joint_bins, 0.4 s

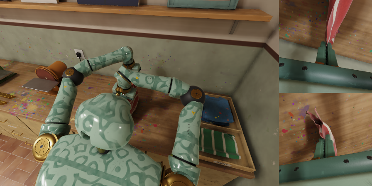R joints 130 7 -85 98 -106 102 -119, 437 69 208, 18 17 -97, 0 99 17, 2. L joints 131 15 -103 65 139 -97 -102, 645 77 214, 25 -13 -96, 1 99 -13, 3. Torso joints 218. Base. Camera -17 -161 738, 70 22 -68, 28 -96 -1

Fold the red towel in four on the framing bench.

123 140 127 143 126 123 133 0 124 119 128 125 124 131 132 0 128 128 128 128
